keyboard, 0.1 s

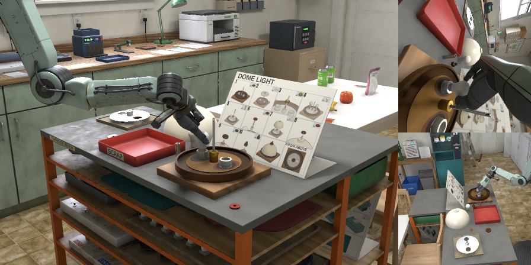R 1 487 1431, 59 79 18, -29 0 96, 33, tips 20 20 148, 20 92 150, 8 53 78, -13 51 70. Base. Camera 606, 0 31 95, 100 1 0

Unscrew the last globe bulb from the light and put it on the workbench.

> a1 e1 z3 thumb 0 1 0 middle 0 0 2 ring 0 0 1
